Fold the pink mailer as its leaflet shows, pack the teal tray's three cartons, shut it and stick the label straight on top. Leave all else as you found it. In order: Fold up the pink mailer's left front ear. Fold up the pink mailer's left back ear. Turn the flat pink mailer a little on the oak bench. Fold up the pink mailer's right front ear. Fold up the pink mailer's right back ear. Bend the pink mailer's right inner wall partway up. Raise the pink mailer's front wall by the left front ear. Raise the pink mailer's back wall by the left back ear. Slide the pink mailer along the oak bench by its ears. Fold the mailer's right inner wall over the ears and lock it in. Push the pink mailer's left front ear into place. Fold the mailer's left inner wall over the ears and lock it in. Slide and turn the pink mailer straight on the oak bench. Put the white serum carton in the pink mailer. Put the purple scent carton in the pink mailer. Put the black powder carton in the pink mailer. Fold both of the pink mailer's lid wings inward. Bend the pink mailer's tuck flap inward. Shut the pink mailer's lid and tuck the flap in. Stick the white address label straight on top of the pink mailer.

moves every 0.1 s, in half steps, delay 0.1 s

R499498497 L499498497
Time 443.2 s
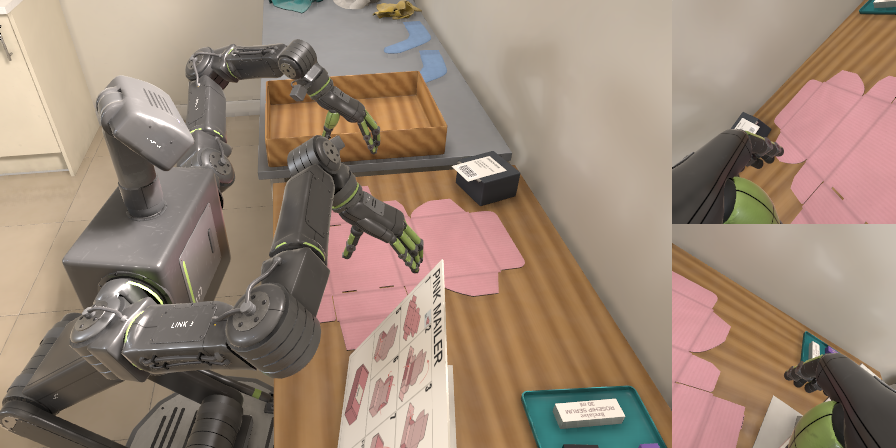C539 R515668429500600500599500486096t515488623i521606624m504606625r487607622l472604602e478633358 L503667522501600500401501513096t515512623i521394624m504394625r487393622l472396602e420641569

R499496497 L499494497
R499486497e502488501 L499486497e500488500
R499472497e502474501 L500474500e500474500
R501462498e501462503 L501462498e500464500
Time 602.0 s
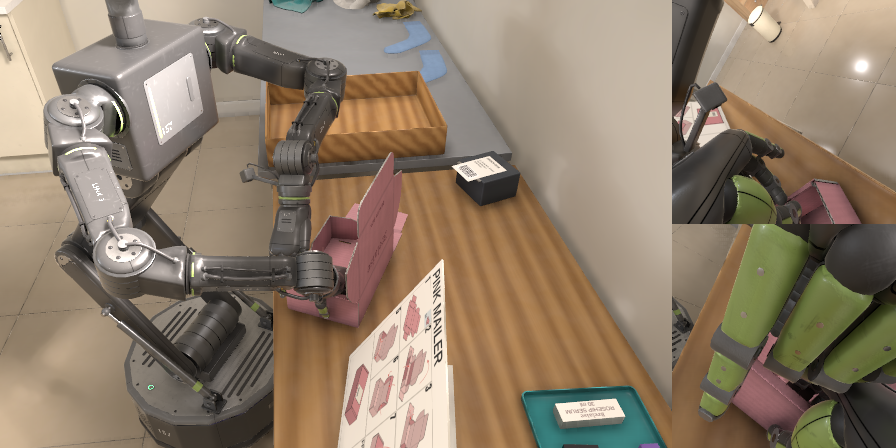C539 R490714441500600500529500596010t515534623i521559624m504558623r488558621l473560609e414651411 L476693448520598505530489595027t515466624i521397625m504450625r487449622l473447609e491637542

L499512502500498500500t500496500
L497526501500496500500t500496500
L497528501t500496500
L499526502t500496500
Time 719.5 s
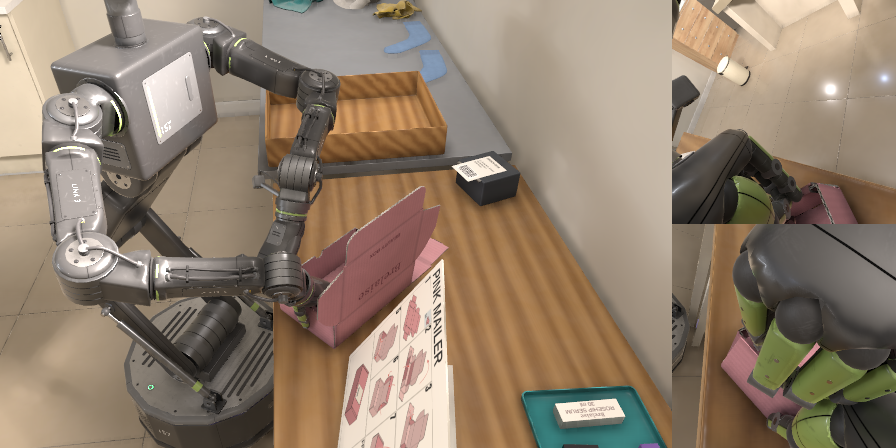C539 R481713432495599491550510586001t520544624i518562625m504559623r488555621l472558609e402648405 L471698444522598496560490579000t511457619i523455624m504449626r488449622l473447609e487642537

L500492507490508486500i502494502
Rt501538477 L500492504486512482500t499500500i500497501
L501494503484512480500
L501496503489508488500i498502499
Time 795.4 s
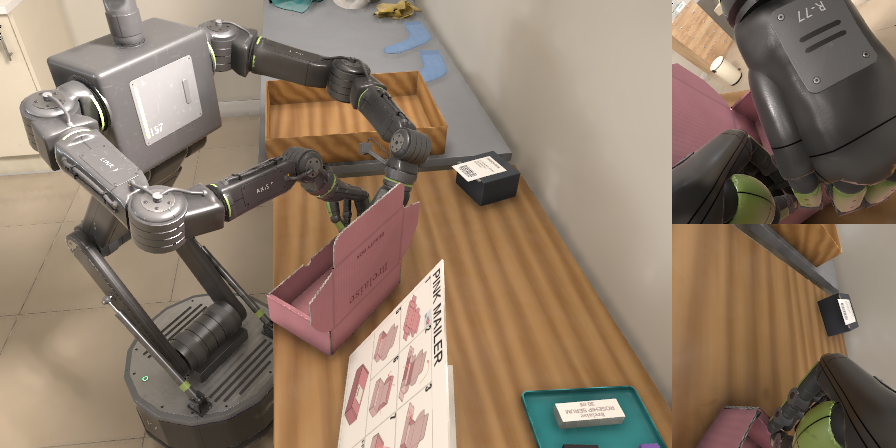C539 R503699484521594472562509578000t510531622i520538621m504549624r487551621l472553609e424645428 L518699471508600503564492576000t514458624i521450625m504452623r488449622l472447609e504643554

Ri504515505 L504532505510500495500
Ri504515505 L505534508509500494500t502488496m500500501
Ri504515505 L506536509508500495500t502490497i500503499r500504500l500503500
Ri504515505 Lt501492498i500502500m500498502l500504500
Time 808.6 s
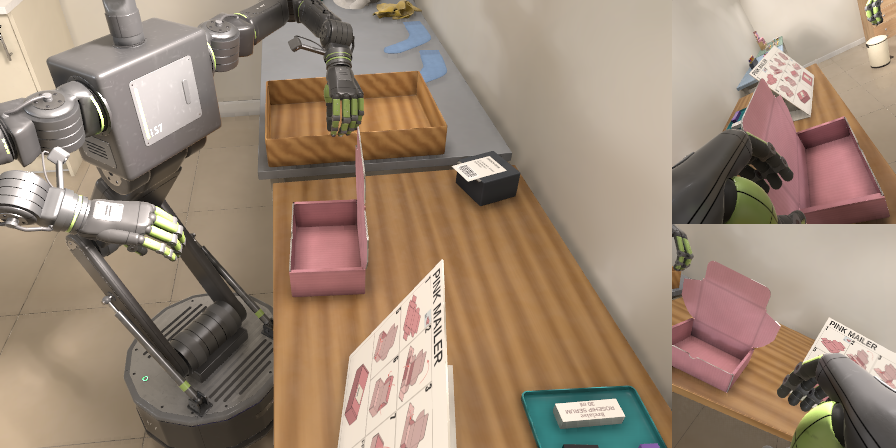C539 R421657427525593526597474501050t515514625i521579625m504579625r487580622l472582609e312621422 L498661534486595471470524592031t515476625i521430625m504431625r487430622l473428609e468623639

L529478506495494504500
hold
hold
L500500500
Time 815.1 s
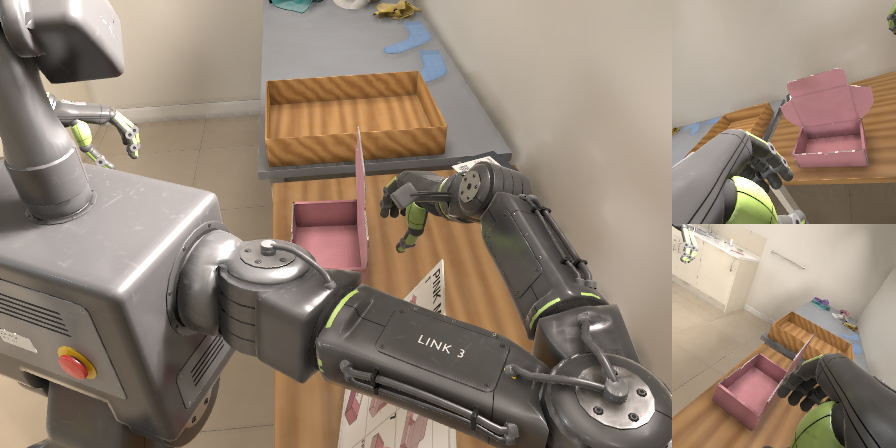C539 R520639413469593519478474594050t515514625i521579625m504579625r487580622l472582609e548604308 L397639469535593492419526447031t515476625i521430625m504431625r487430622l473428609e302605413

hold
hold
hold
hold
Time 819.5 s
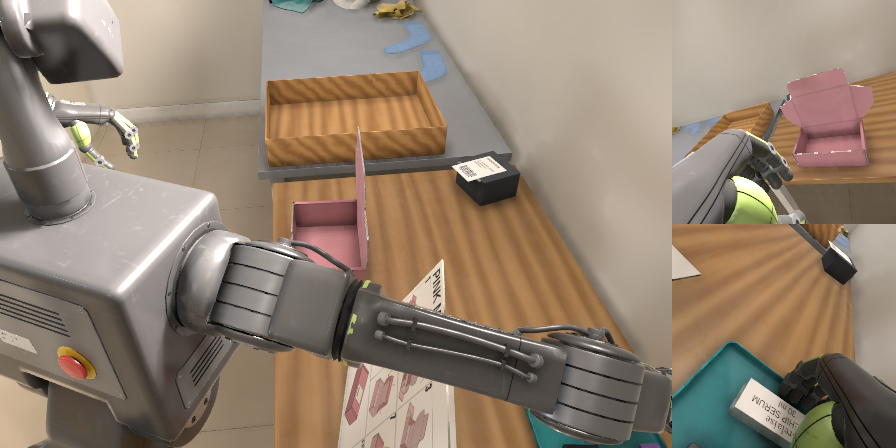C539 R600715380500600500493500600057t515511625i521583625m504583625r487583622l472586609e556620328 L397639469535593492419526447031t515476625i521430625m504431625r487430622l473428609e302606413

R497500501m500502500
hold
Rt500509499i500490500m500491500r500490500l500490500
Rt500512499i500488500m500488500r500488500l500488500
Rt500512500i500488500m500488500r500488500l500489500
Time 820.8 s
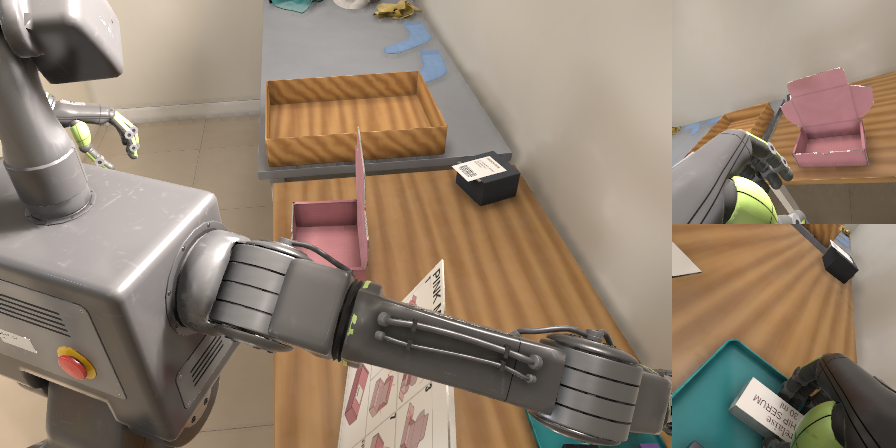C539 R600716380500600500493500600030t515523624i521568625m504568625r487567622l472567609e556621328 L397639469535593492419526447031t515476625i521430625m504431625r487430622l473428609e302606413

Rt500508499
Ri500495499r500499499
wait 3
R500472500
R500444500t499508498i500496499r501500500
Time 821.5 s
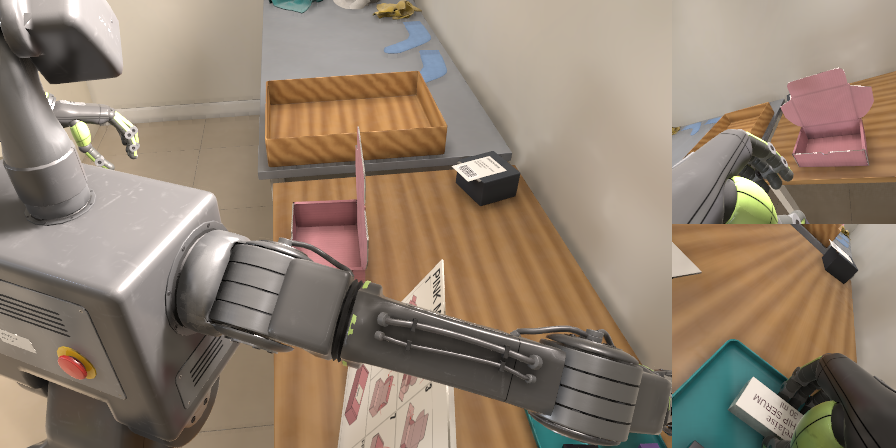C539 R600715380500600500492500600030t515523624i521568625m504568625r487567621l472565609e556621328 L397639469535593492419526447031t515476625i521430625m504431625r487430622l473428609e302606413

R499424502
R493416507
R482414522
R469420537
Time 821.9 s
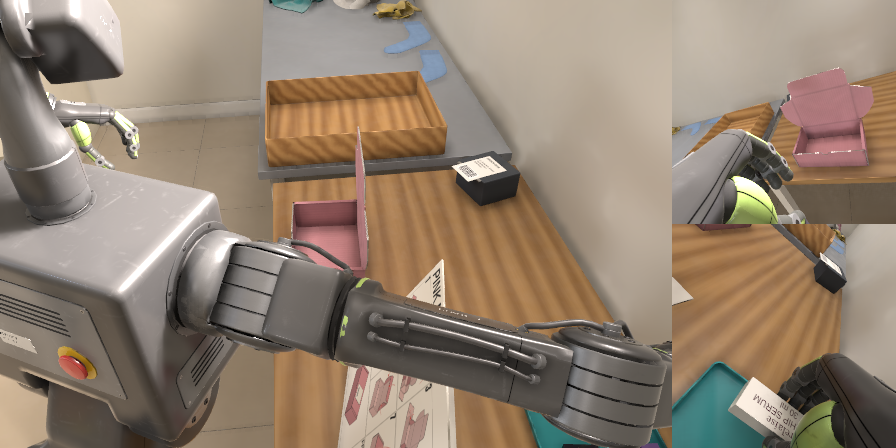C539 R600699382500600500493500600030t515523624i521568625m504568625r488567621l472565609e555611322 L397639469535593492419526447031t515476625i521430625m504431625r487430622l473428609e302606413

R456430555
R448440567
R444444574
R443444575
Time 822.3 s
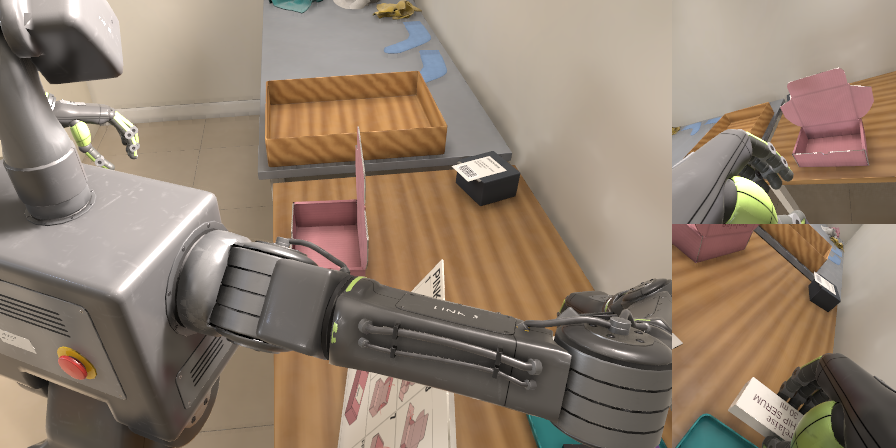C539 R590685394500600500492500600030t515523624i521568625m504568625r488567621l472565609e553604318 L397639469535593492419526447031t515476625i521430625m504431625r487430622l473428609e302606413

R443446575
R440446576
R440446573
R438446572
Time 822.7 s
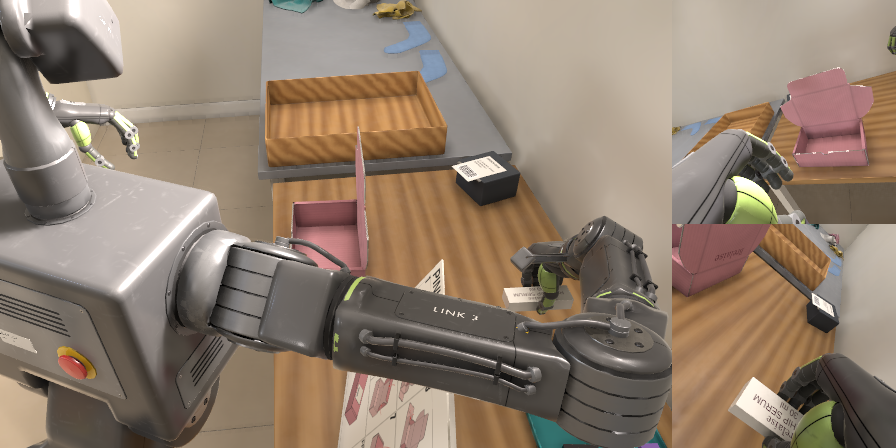C539 R577673411500600500492500600030t515523624i521568625m504568625r488567621l472565609e554606320 L397639470535593492419526447031t515476625i521430625m504431625r487430622l473428609e302606413

R431452565
R422456557
R412462549m501497499r499500500l501499500
R405468542
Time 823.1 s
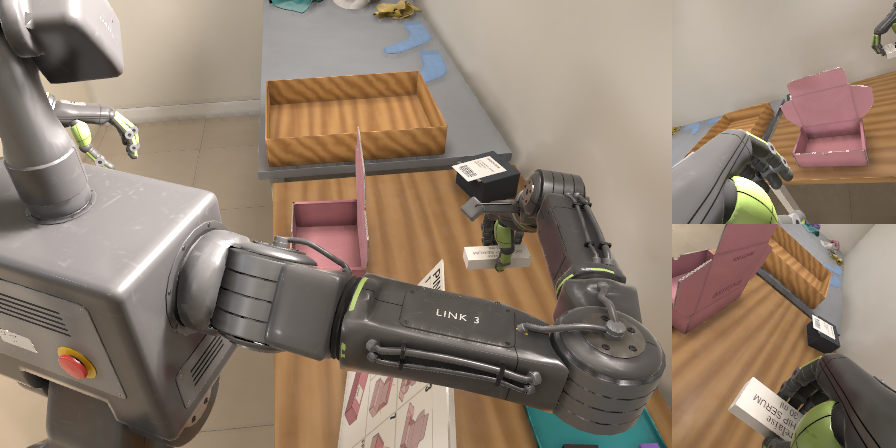C539 R562663425500600500492500600030t515523624i521568625m504568625r488567621l472566609e556611326 L397639470535593492419526447031t515476625i521430625m504431625r487430622l473428609e302606413

R400474531
R398480523
R394484518
R393488516
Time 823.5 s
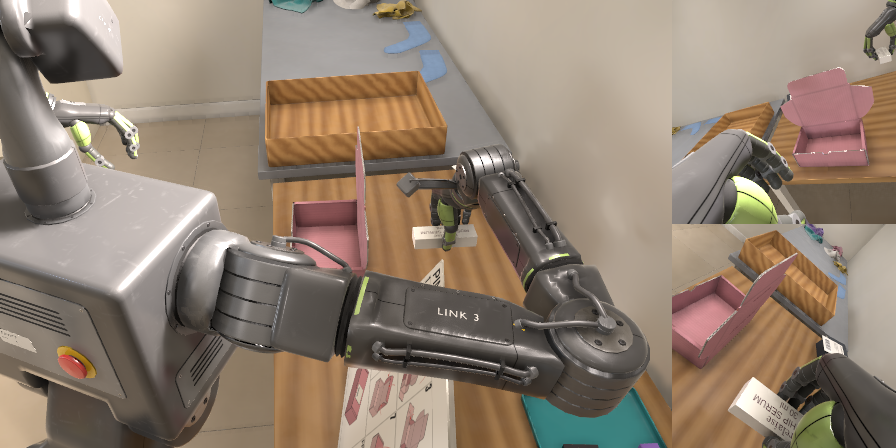C539 R540659432500600500492500600030t515523624i521568625m504568625r487568622l473565609e557616334 L397639470535593492419526447031t515476625i521430625m504431625r487430622l473428609e302606413

R394496511
R394502507
R394508504500498500500
R393512501
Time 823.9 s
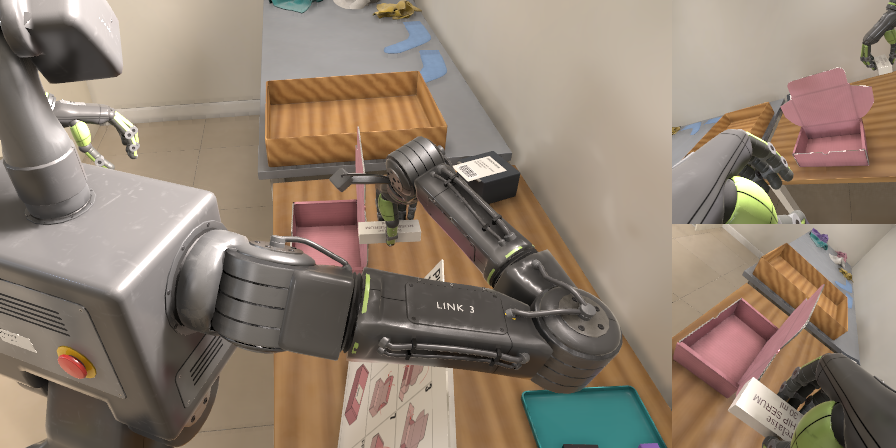C539 R516659435500600500492500600030t515523624i521568625m504568625r487568622l473565609e558624345 L397639470535593492419526447031t515476625i521430625m504431625r487430622l473428609e302606413

R394514499
R398516500
R416514499
R436508497
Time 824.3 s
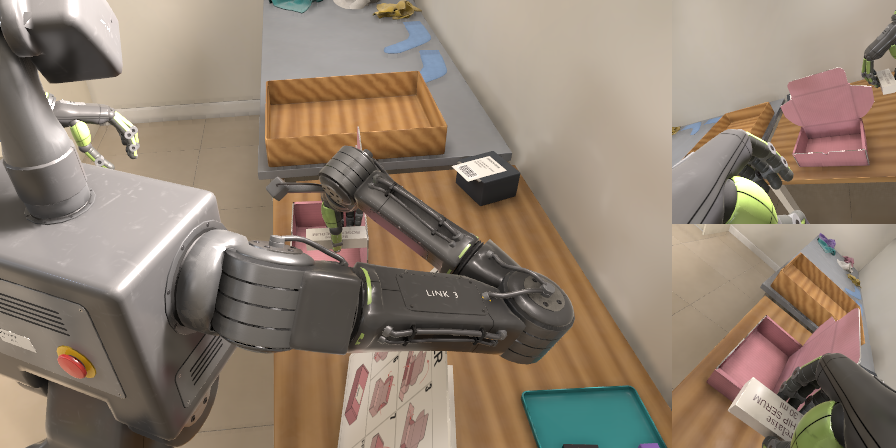C539 R494662436500600500492500600030t515523624i521568625m504568625r487568622l473565609e554634362 L396639470535593492419526447031t515476625i521430625m504431625r487430622l473428609e302606413

R466504498
R490500496
hold
hold
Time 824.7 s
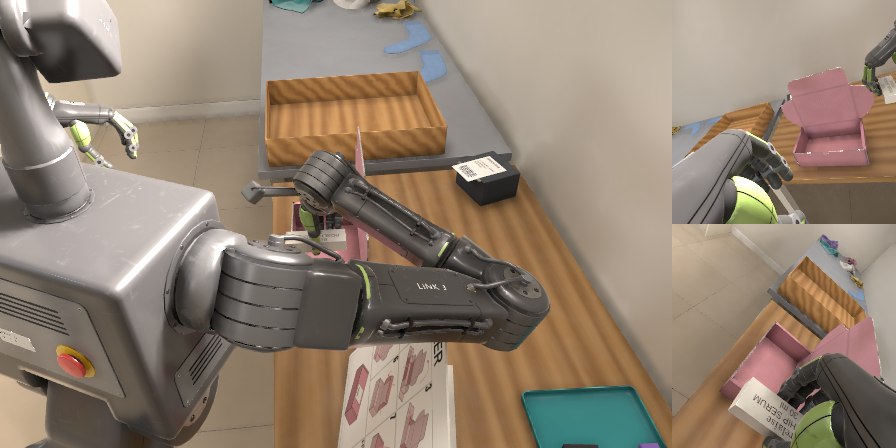C539 R487663436500600500492500600030t515523624i521568625m504568625r487568622l473565609e550638370 L396639470535593492419526447031t515476625i521430625m504431625r487430622l473428609e302605413

hold
hold
Re504486500
Re513464501
Re518448502
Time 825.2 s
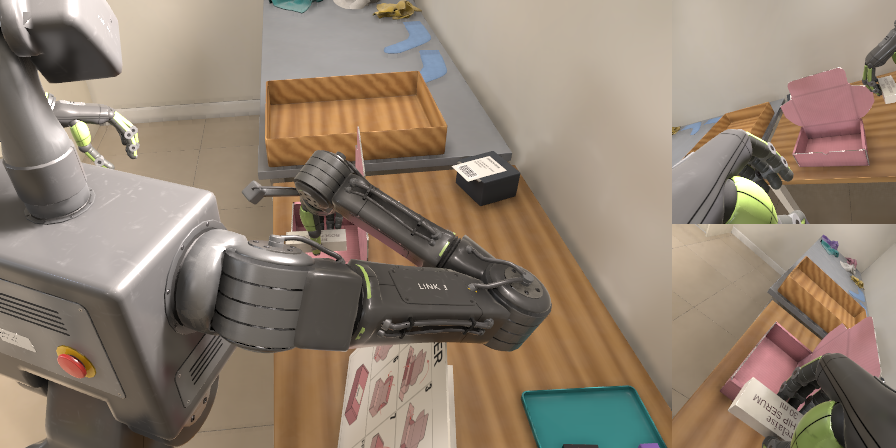C539 R487663436500600500491500600030t515523624i521568625m504568625r487568622l473565609e550637370 L396639470535593492419526447031t515476625i521430625m504431625r487430622l473428609e302605413

Re515446502
Re512444503
Rt499507499r500499500l499499500e512442503
Re510442504
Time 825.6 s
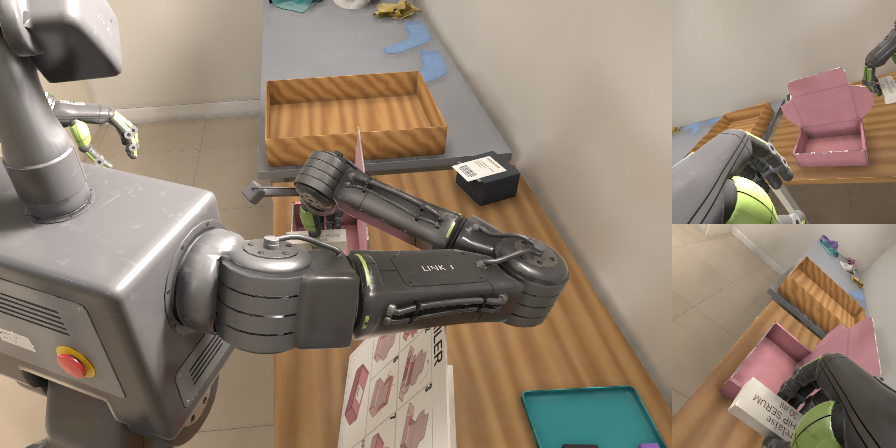C539 R487663436500600500491500600030t515523624i521568625m504568625r487568622l473565609e554625371 L396639470535593492419526447031t515476625i521430625m504431625r487430622l473428609e302605413

Re504450505
Re501452506
Re501446506
Re500446507
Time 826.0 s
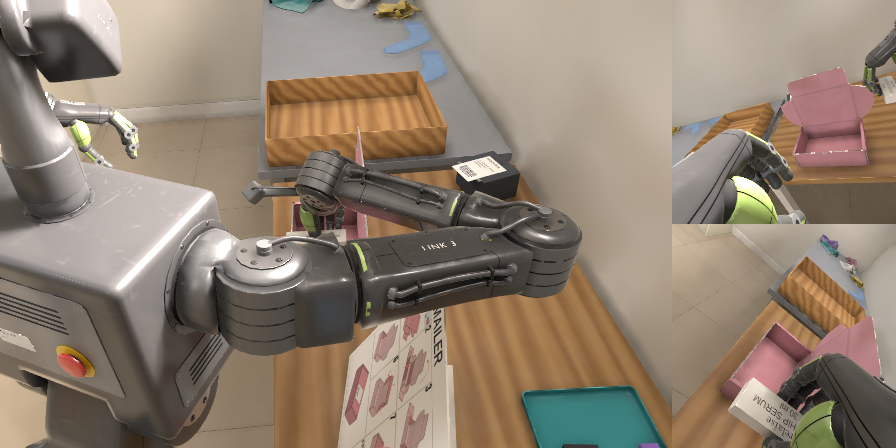C539 R487663436500600500491500600030t515522624i521568625m504567625r487567622l472565610e555614371 L396639470535593492419526447031t515476625i521430625m504431625r487430622l473428609e302605413

Re496450507
R501498498e497458505
Re498476503
hold
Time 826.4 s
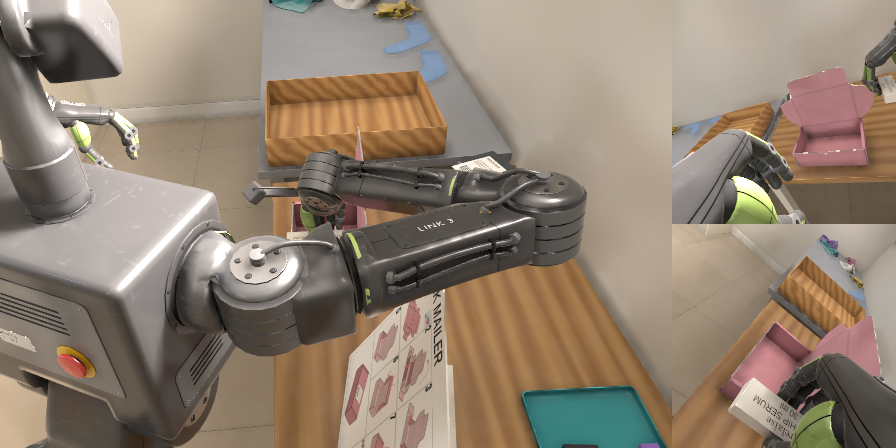C539 R487664436499600500492500600030t515522624i521568625m504567625r487567622l472565610e555603372 L396639470535593492419526447031t515476625i521430625m504431625r487430622l473428609e302606413

hold
hold
Rl501500500
R500508507
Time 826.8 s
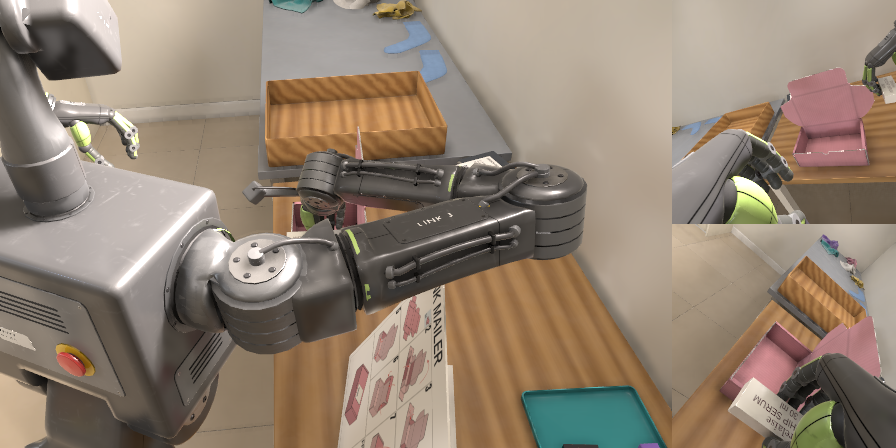C539 R487663436499600500491500600030t515522624i521568625m504567625r487567622l472565610e555602373 L396639470535593492419526447031t515476625i521430625m504431625r487430622l473428609e302605413

R501526524501502498500
R500544545
R499556561
R501564567
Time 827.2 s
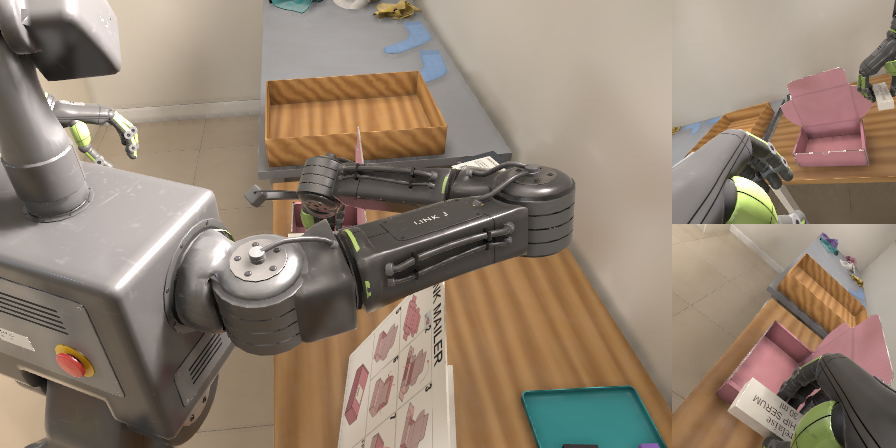C539 R487669442500600500492500600030t515522624i521568625m504567625r487567622l473566610e554605378 L396639470535593492419526447031t515476625i521430625m504431625r487430622l473428609e302605413

R501568569500502500500
R502564568e471532550
R507558568e472526544
R512554567e474526538
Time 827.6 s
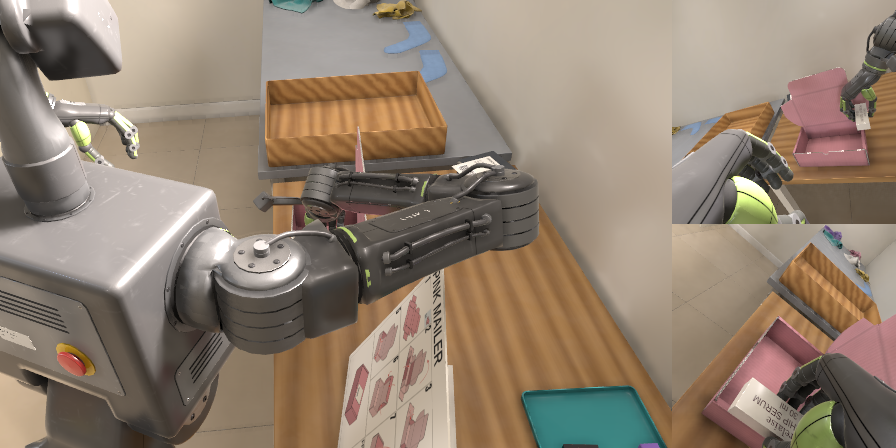C539 R487684457500600499493501600030t515522624i521568625m504567625r487567622l473566610e548613389 L396639470535593492419526447031t515476625i521430625m504431625r487430622l473428609e302605413

R517550560
R514552545
R510558525
R505562508
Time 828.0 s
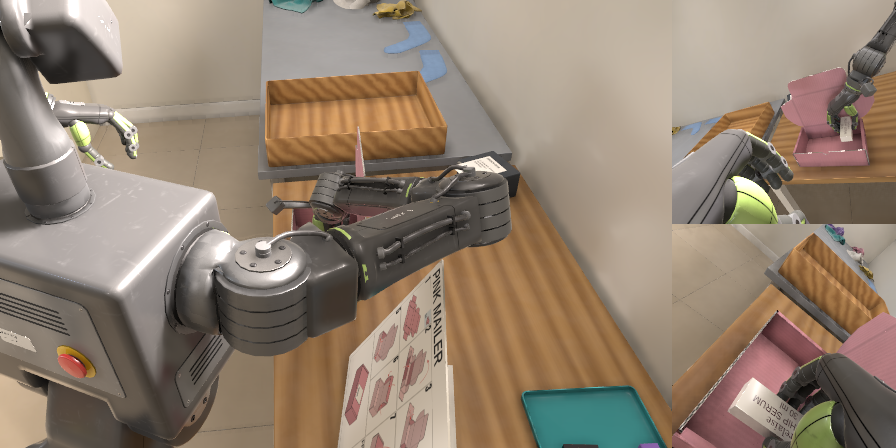C539 R490696470500600499493501600030t515522624i521568625m504567625r487567622l473566610e542619396 L396639470535593492419526447031t515476625i521430625m504431625r487430622l473428609e302606413

R503562499e484538507
R501552498e487528506
R501538498
R502528497
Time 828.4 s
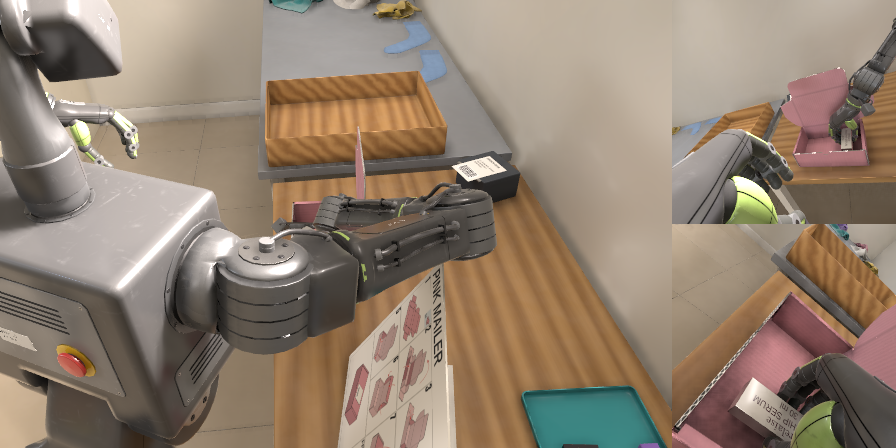C539 R491710472500600500493501600030t515522624i521568625m504567625r487567622l473566610e539627397 L396639470535593492419526447031t515476625i521430625m504431625r487430622l473428609e302605413

R501520498
R499514497
hold
R501498498
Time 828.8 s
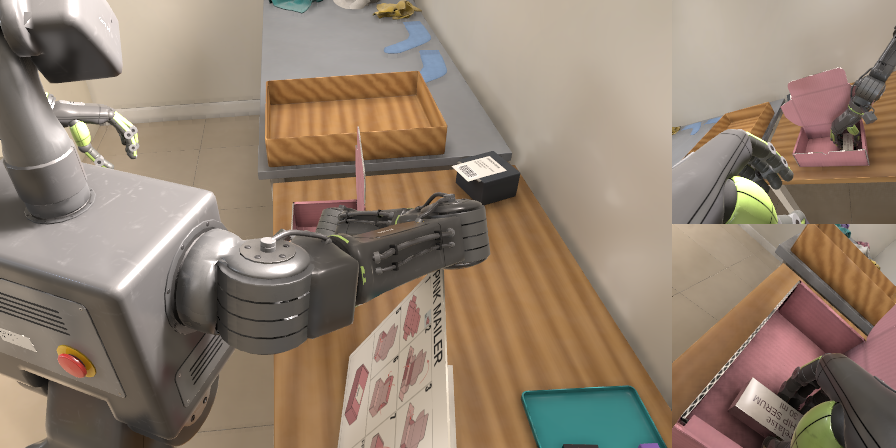C539 R491716472500600500493500600030t515522624i521568625m504567625r487567622l473566610e538631397 L396639470535593492419526447031t515476625i521430625m504431625r487430622l473428609e302606413

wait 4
R502496497
hold
hold
hold
R501500498t500504500i500499500m500499500
R501502498t500499500i500499500m500499500
Rt500498500i500502500m500502500r500502500l500502500
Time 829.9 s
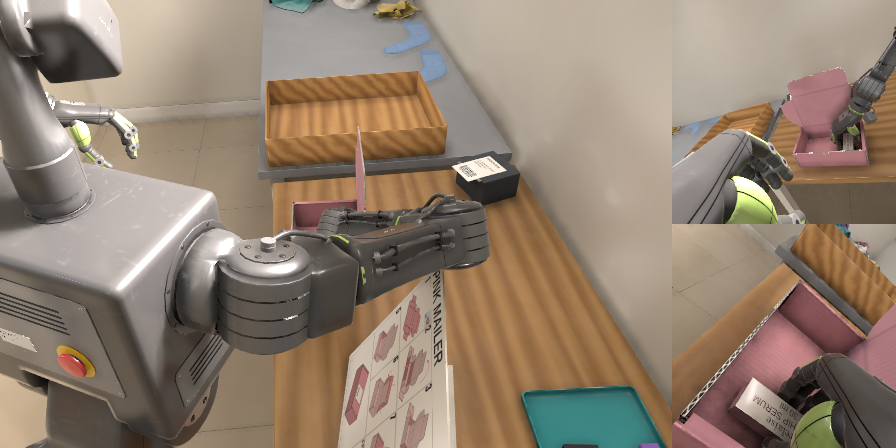C539 R491716472500600500493500600030t515522625i521568625m504568625r487567622l473566610e538631397 L396639470535593492419526447031t515476625i521430625m504431625r487430622l473428609e302606413

Rt500496500i500504500m500504500r500505500l500505500
Rt500493500i500509500m500509500r500511500l500512500
R502494497t500496500r500509500l500512500
R502470497
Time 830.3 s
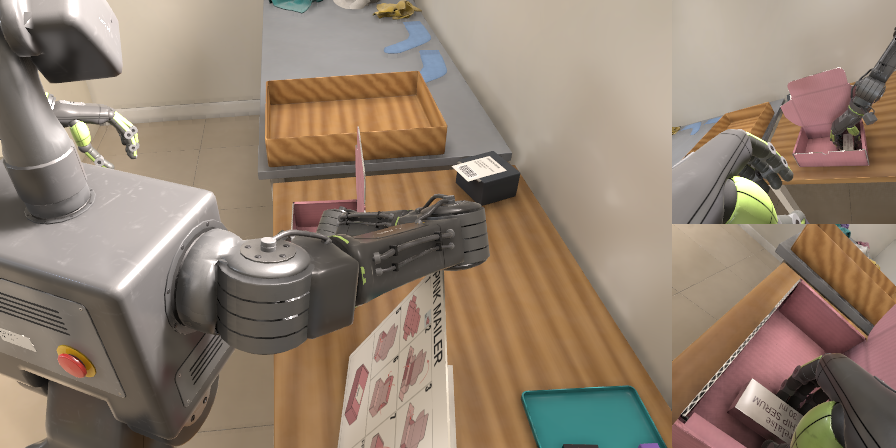C539 R491716472500600500493500600040t515518625i521573625m504572625r487573622l473571610e538631397 L396639470535593492419526447031t515476625i521430625m504431625r487430622l473428609e302606413

R501442498
R501420498
R500414493e517446496
R493412477t500501500e521442489
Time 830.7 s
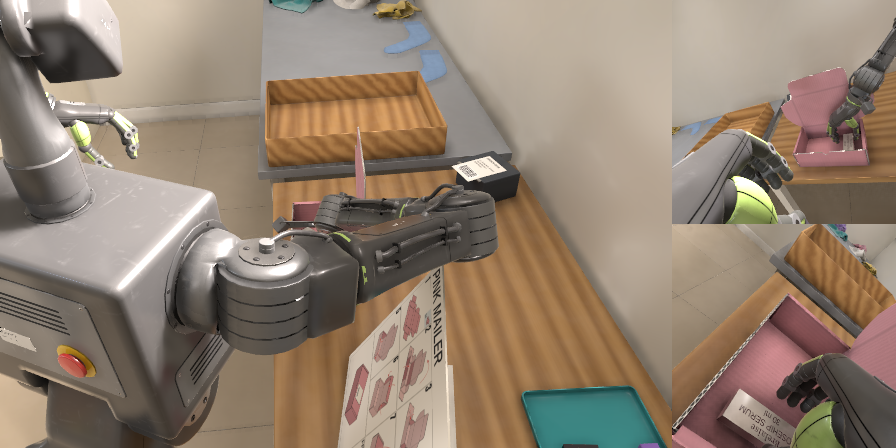C539 R491705472500600500493500600046t515516625i521577625m504577625r487578622l473579610e541625396 L396639470535593492419526447031t515476625i521430625m504431625r487430622l473428609e302606413

R489416458e521452482
R487424435e527460468
R486428420e526464462
R491434414
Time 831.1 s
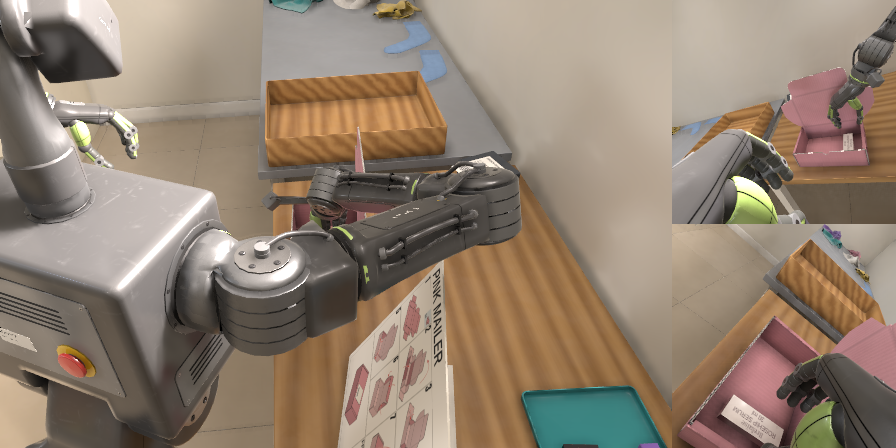C539 R489687463500600500493500600045t515516625i521577625m504577625r487578622l473580610e546614392 L396639470535593492419526447031t515476625i521430625m504431625r487430622l473428609e302606413

R497428418
R506428419498502499500
R517428424498504499500
R545438436499508502500
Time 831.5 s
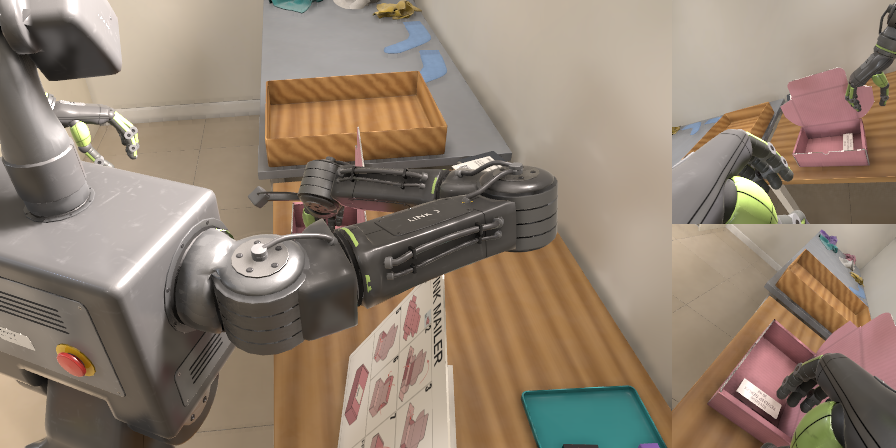C539 R488672445501600500494500600045t515517625i521577625m504577625r487578622l473580610e553607380 L396639470535593492419526447031t515476625i521430625m504431625r487430622l473428609e302605413

R574448454499514502500e527472401
R594462474498518499500
R602474488498518499500
R608480494500520500500
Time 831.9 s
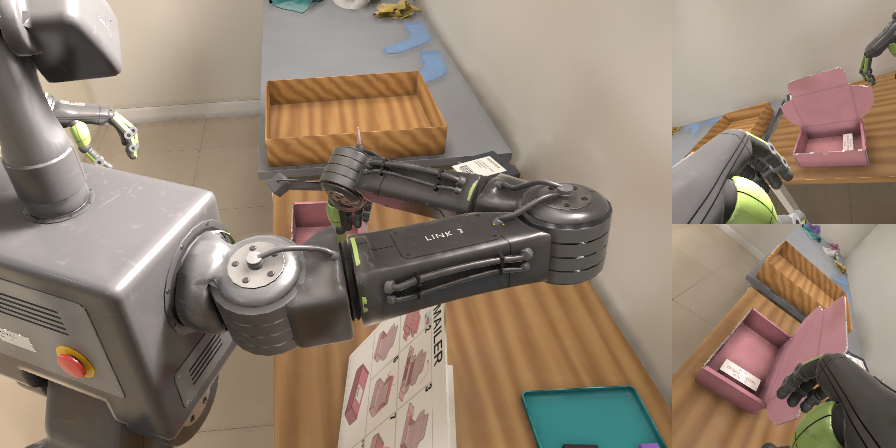C539 R502660435501600500504500600045t515517625i521577625m504577625r487578622l473580610e558602360 L396639470535593492419526447031t515476625i521430625m504431625r487430622l473428609e302605413

R608484494500524500500
R608490490500526500500
R606496486500530500500
R605504483500534500500
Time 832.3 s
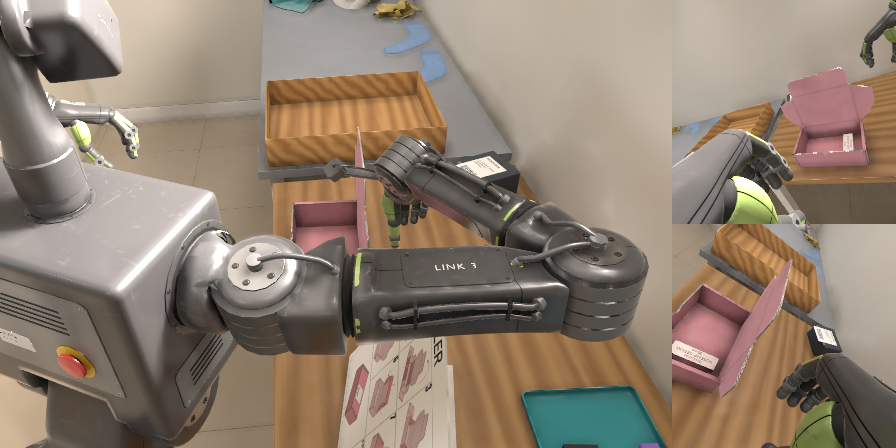C539 R525657434500600500521500598045t515517625i521577625m504577625r487578622l473580610e559604344 L397639470535593492419526447031t515476625i521430625m504431625r487430622l473428609e302605413

R605508479501536498500
R604512473501536498500
R600516469500536500500
R597518459500538500500
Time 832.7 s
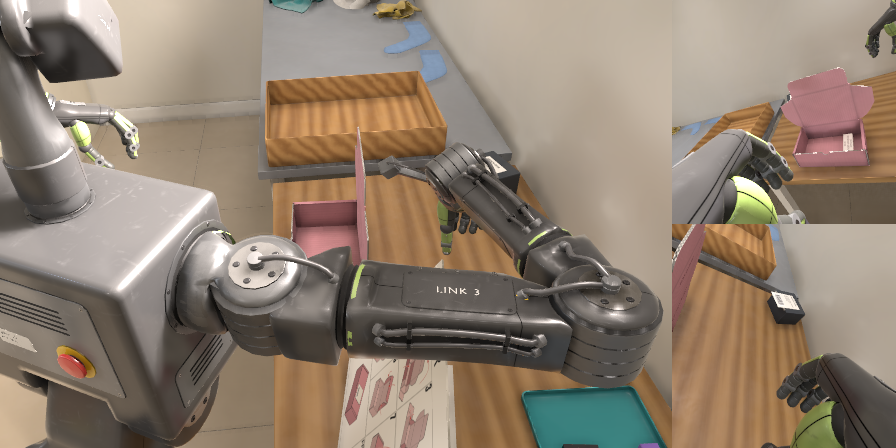C539 R548659429500600500546500589045t515517625i521577625m504577625r487578622l473580610e558606333 L397639470535593492419526447031t515476625i521430625m504431625r487430622l473428609e302605413

R591522449499538497500
R582526438499536497500
R574528428501532498500
R565530423501530498500
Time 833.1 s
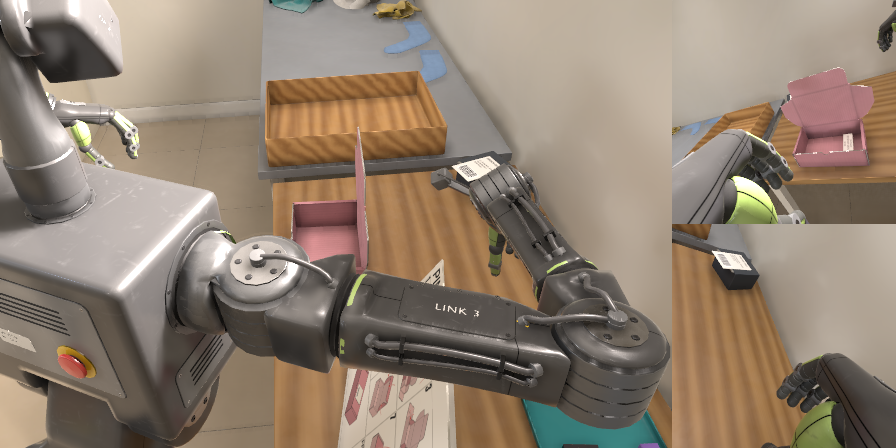C539 R569665418500600500569500573045t515517625i521577625m504577625r487578622l473580610e555608324 L397639470535593492419526447031t515476625i521430625m504431625r487430622l473428609e302605413

R559532417500530500500e477514446 Le499500502
R556532415500530500500e474516448
R558532416500530500500e475514453
R558534416500530500500
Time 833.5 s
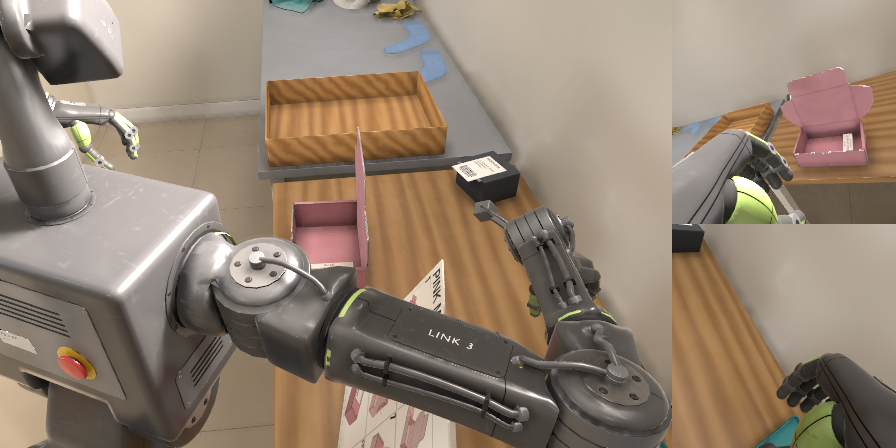C539 R582672401500600500583500555045t515517625i521577625m504577625r487578622l473580610e550611312 L397639469535593492419526447031t515476625i521430625m504431625r487430622l473428609e302605413

R555534416500530500500
R556534415500530500500
R558532416500530500500
R557532418498530499500e485504479
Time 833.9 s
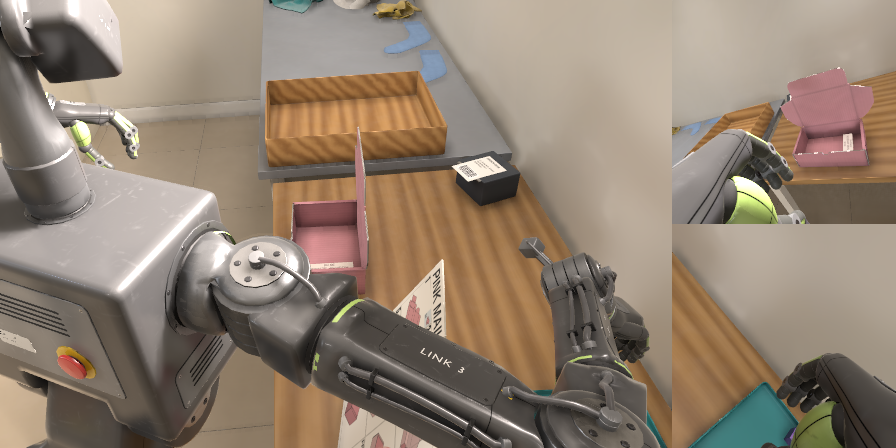C539 R595680382500600500594500535045t515517625i521577625m504577625r487578622l473580610e545612304 L397639469535593492419526447031t515476625i521430625m504431625r487430622l473428609e302605413

R557532418499530497500e490508486
R557532418501530498500e492508490
R554532418500528500500
R548528428500524500500
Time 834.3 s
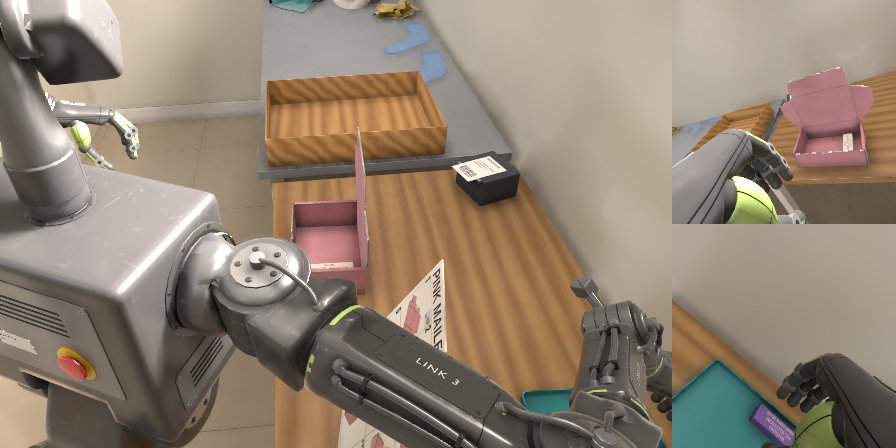C539 R608687363500600500599500512045t515517625i521577625m504577625r487578622l473580610e543613300 L397639469535593492419526447031t515476625i521430625m504431625r487430622l473428609e302605413

R538522444498520499500
R522510469498512499500
hold
hold
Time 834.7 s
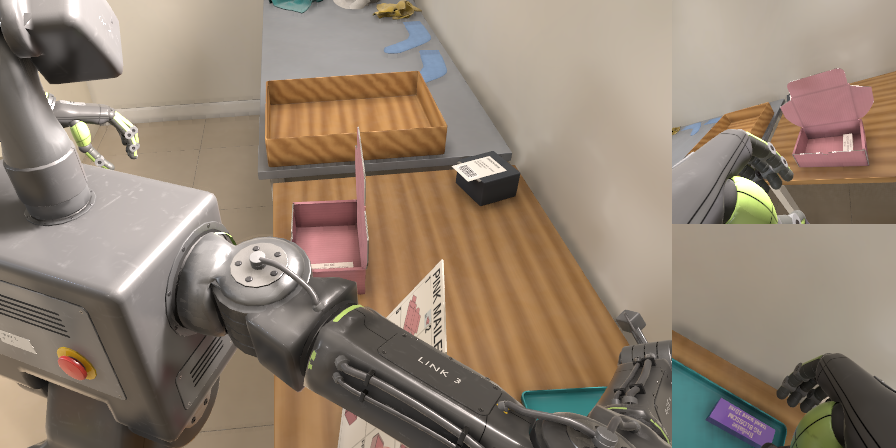C539 R616692351500600500600500498045t515517625i521577625m504577625r487578622l473580610e543613301 L397639469535593492419526447031t515476625i521430625m504431625r487430622l473428609e302605413

hold
R497498501
hold
R496500502
hold
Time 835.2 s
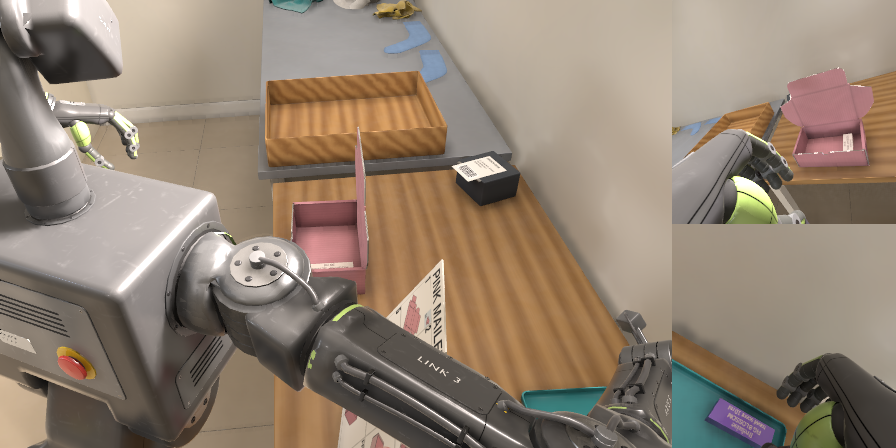C539 R616692351500600500600500498045t515517625i521577625m504577625r487578622l473580610e543613301 L397639469535593492419526447031t515476625i521430625m504431625r487430622l473428609e302605413

hold
hold
R502524504500498500500t500497500i500503500m500504500r500503500l499504500
R505550508500496500500
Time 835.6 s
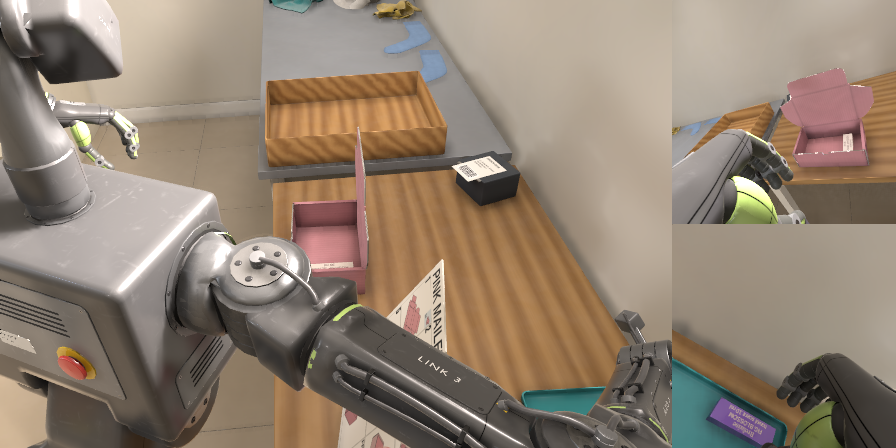C539 R616693351500600500600500498046t515517625i521577625m504577625r487578622l473580610e543613301 L397639469535593492419526447031t515476625i521430625m504431625r487430622l473428609e302605413

R506564509501496498500t500497500
R505566508501496498500e534490552
R502558504e531488552
R497544501e523494543
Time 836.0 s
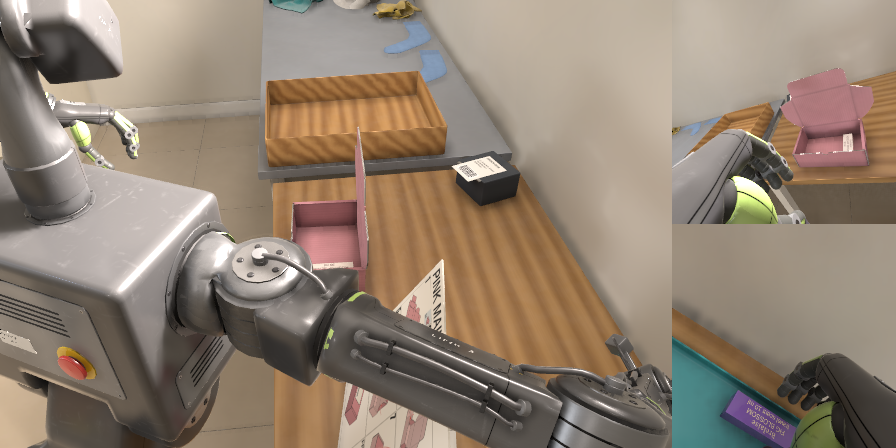C539 R617707353501600500600499501052t515513625i521580625m504581625r487581622l472583610e549612309 L397639469535593492419526447031t515476625i521430625m504431625r487430622l473428609e302605413

R487524499500500500500
R479508499
R484508499
R490512501
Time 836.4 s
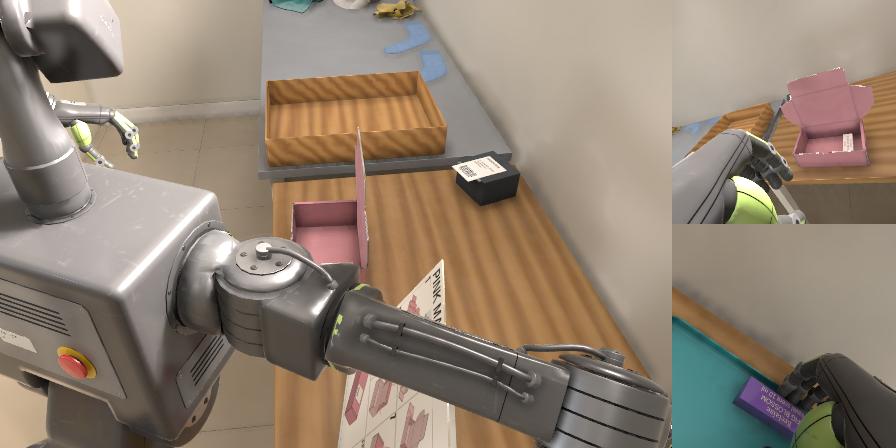C539 R614713353501600500600499501052t515513625i521580625m504581625r487581622l472583610e551611314 L397639469535593492419526447031t515476625i521430625m504431625r487430622l473428609e302605413

R496510502
hold
hold
hold
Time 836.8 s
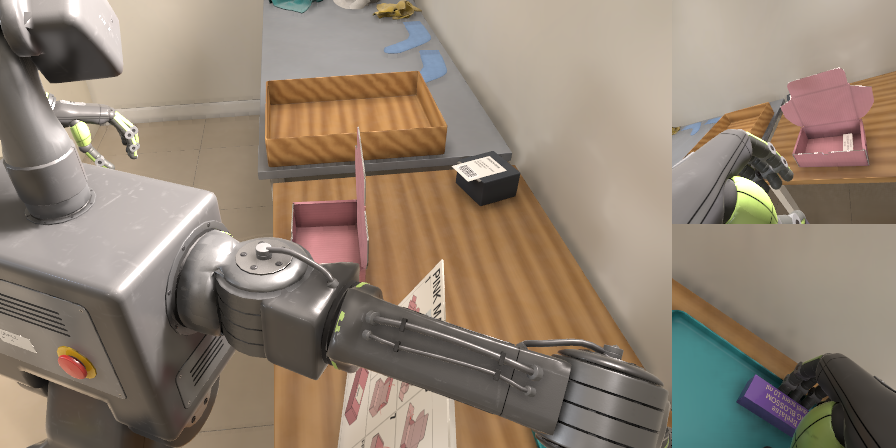C539 R614715353501600500600499501052t515513625i521580625m504581625r487581622l472583610e552611316 L397639469535593492419526447031t515476625i521430625m504431625r487430622l473428609e302605413

hold
hold
hold
R501498498
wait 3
Rt500513500i500488500m500488500r500488500l500490500
